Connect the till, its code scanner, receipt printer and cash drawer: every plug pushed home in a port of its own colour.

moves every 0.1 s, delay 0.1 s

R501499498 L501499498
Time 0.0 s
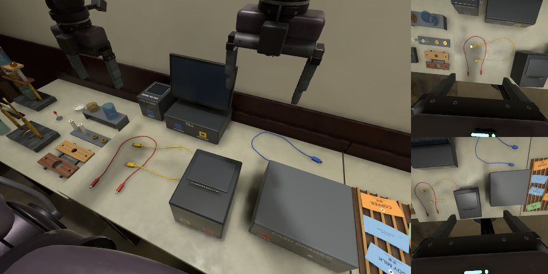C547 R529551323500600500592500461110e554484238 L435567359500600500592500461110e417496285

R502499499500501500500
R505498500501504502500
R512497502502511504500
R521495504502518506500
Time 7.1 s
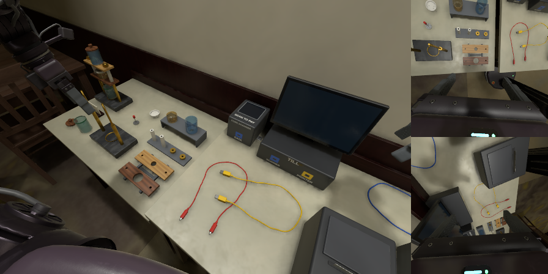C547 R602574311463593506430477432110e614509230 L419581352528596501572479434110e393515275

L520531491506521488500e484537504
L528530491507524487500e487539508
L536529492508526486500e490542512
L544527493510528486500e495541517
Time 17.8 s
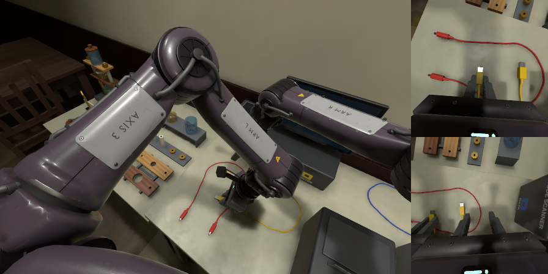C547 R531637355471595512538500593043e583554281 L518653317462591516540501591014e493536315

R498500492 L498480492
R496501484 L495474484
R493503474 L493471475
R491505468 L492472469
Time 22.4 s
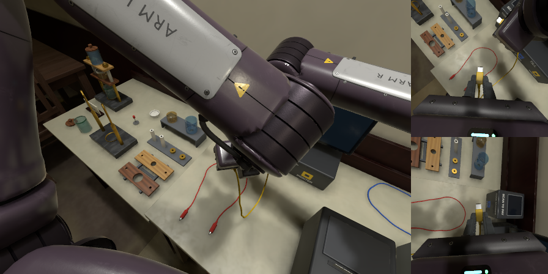C547 R530602359491588547543461581015e590537276 L520597316494592540599500513014e463494298

R505480508504501499500
R502490503502500499500
R500497500501500499500
hold
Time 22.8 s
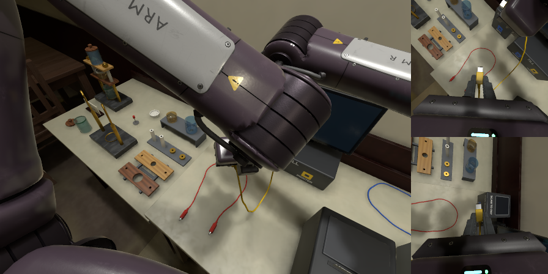C547 R532595362493586551543456579015e589533275 L521596316496592540599500510014e461493298

hold
hold
B498500495
B493501485
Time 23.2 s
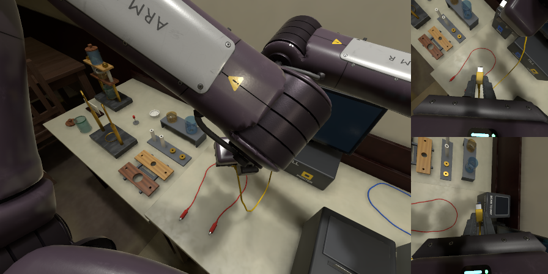C547 R532595362494586551543456579015e589533275 L521596316496592540599500510014e461493298

B488503473
B482504461
B478505450
B474506442
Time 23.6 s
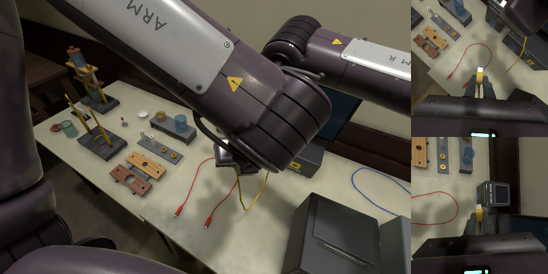C547 R532595362494586551543456579015e589532274 L520596315495592539599501510014e460493297

B471507435
B469508430
B468509426
B467509425
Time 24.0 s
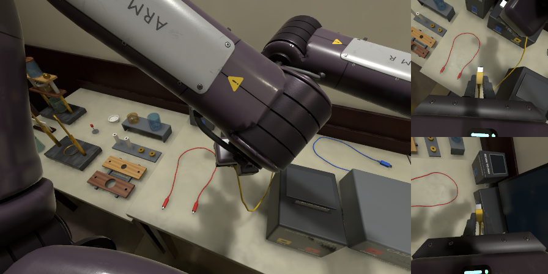C547 R532595362493586551544456579015e588532279 L521596316495592540599501510014e459493298

B468508426
B470507430
B472507435
R500500500 B475506443
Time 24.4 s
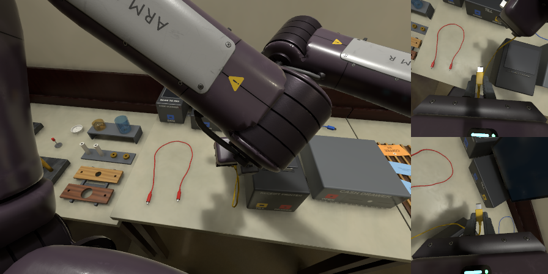C547 R532595363493586551543456579015e588533279 L521596316495592540599501510014e460493299

B478505451
B483504462
B488503473
B494501485
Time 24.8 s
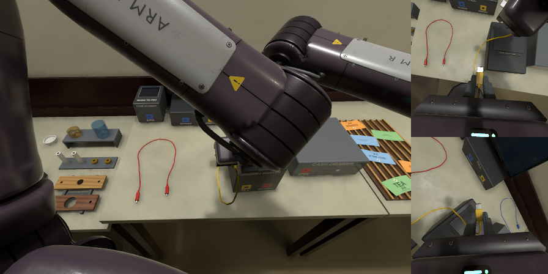C547 R532595363493585551543456579015e589533277 L521596316495592540599501510014e461493299

hold
hold
hold
hold
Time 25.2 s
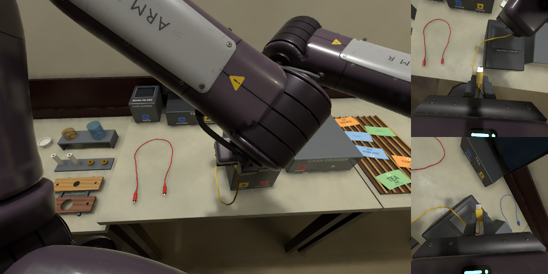C547 R532596363493586551544456579015e589533275 L521596316495592539599501510014e461493298

hold
hold
hold
hold
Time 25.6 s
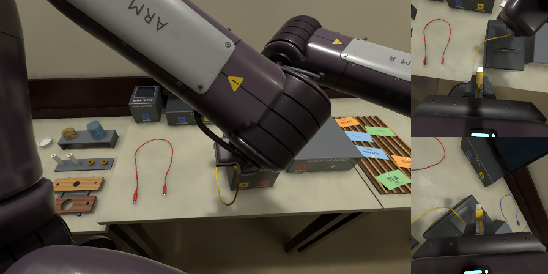C547 R532595362493586551543456579015e589533275 L521596316495592540599500510014e461493298

hold
hold
L500492498
L499485498
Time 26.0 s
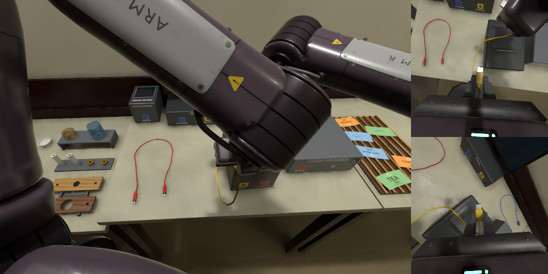C547 R532595362493586551543456579015e589533275 L521596316495592540599501510014e461493298

L499478498
L498477497
R500504498 L496492496
R499510498 L496512495
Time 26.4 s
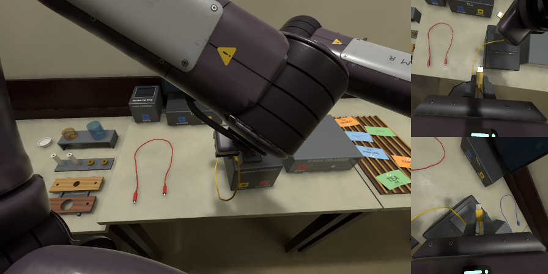C547 R532595362493586551543456579015e589533275 L520587315496592540599500510014e456491295

R499518497 L498530497
R498523496 L500541499
R499520497 L501545499e527515515
R499513497 L500544498
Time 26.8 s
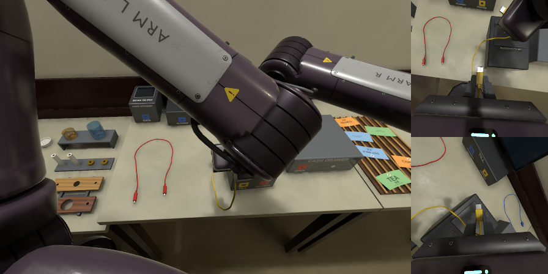C547 R531604361494586551543456579015e590536276 L519602315495592540599501510014e462494300

R499505497 L500544498501500499500
L500544498
L500544499
L499543499
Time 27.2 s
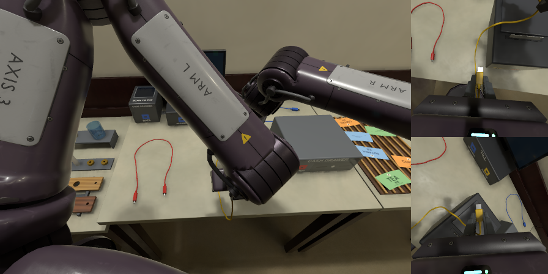C547 R531606361494586551543456579015e590538276 L519622315496591540599500511014e474503306

L500542499
L500539499
L500529499
L499517499
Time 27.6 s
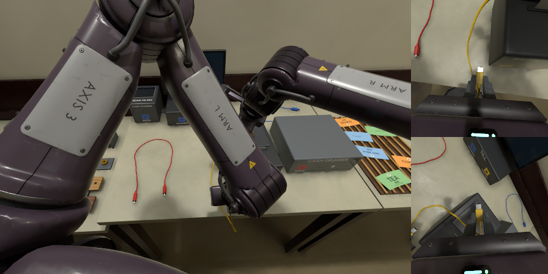C547 R531607361493586551543456579015e590538276 L519640315496591540599500511014e485516311

L499508499
hold
hold
L500499499
hold
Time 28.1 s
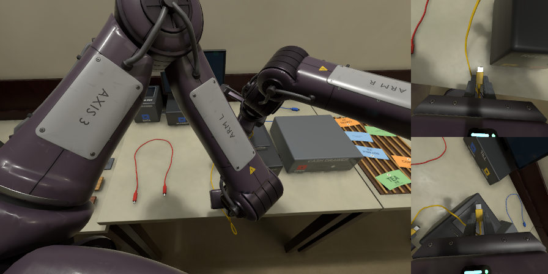C547 R531606361493586551543456579015e590538276 L519644315496591540599500510014e488519312

hold
R500504500 L505499499
R500509500 L511499499e503507502
R501514500501500501500 L518500500e505511503
R502516501 L524500501e509513501
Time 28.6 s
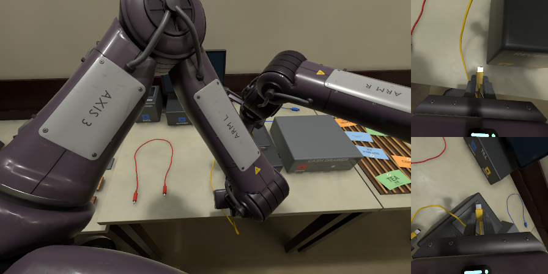C547 R531609361493586551544456579015e590539276 L523644315496591540599500510014e489520312

R501514500 L527500501e509515502
R500510499 L526499501501500500500e508517503
R499507498 L519499502e506513502
R499507498 L512499504e504506500
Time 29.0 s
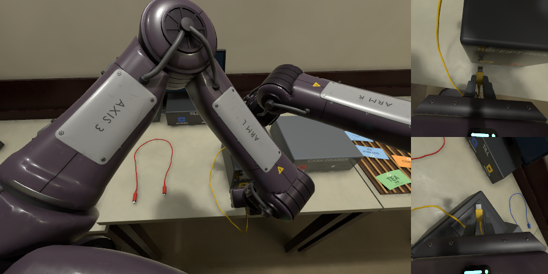C547 R531615362493585552544456578015e590543277 L534644316495591541599500511014e492526313

R500507499 L505499505
R500509499 L501500504
R500511499
R500512499 L499500501
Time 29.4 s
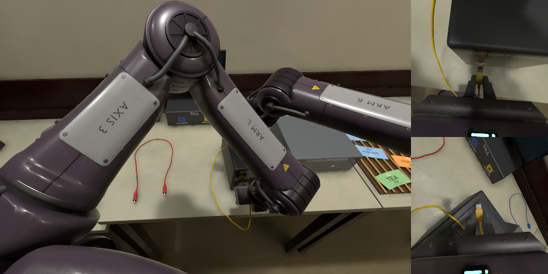C547 R531616362492585553544455578014e591544277 L536644318496591541599500511014e493528313

R500513499
hold
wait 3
L499500502
L499500503
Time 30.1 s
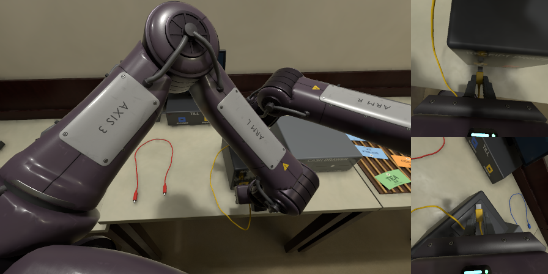C547 R532616363492584553544455578014e591544278 L536644319496591541599500511014e493528314

hold
hold
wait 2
L499499501499499500500
L499499502
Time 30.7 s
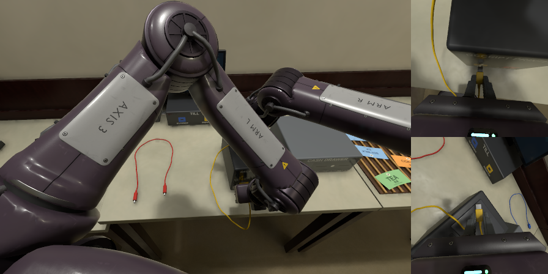C547 R532616363492584553544455578014e591544278 L536644319495591541599500511014e493528314

L499500504
L499500506
L499500507
L499500506
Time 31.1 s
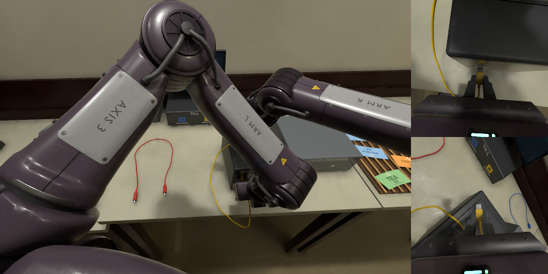C547 R532616363492584553544455578014e591544278 L536643321495591540599500511014e492528315

L499500507
L499500507
hold
hold
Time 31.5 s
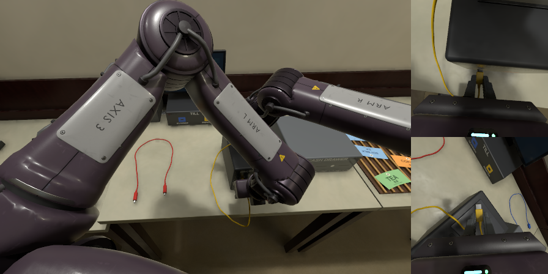C547 R532616363492584553544455578014e591544278 L536643322495592539599501511014e491528315

R500514498 L498500508
R500516497 L498501512
R500517496 L498501516
R500519494 L497501519
R500519494496499499500 L497501520
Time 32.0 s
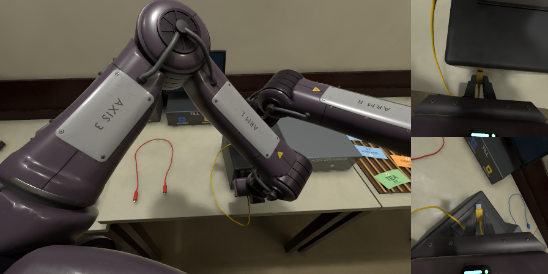C547 R532616364492584554544454577014e592544278 L536644323495592538599500511014e490528317

L497500520
hold
L498500517
R500519497 L498500512
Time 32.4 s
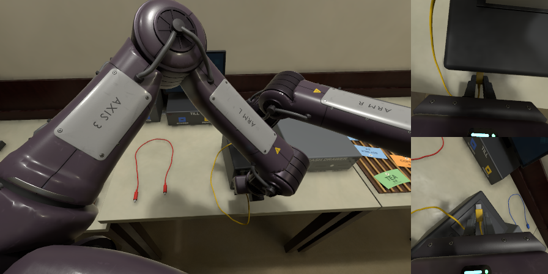C547 R532616364492583555545453576014e592545279 L536644325496593537599501510014e489528318

R500519499 L499500506
L499500505
hold
hold
